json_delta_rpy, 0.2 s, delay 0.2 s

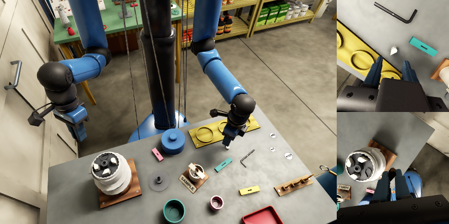R 466 -209 1065, 20 -5 -98, -43 -90 -5, 15. L 351 330 881, 0 0 -100, 83 -55 0, 44. Base. Camera 779 125 1620, -60 -6 -80, -6 100 -3

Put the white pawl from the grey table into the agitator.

{"right": {"position": {"x": -22.6, "y": -31.9, "z": 23.7}, "rotation": {"roll": 0.5, "pitch": -5.0, "yaw": -4.1}, "grip": 0.10}}
